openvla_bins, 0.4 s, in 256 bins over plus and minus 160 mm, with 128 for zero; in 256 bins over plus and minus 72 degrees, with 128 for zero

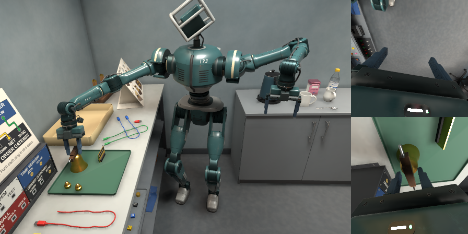R -476 164 1093, 6 97 24, 100 -7 3, 43. L 473 -20 1050, 4 87 49, 95 12 -30, 110. Base. Camera 750, -4 -87 -49

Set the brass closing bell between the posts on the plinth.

128 128 128 128 128 128 11 128 128 128 128 128 128 255 128 128 128
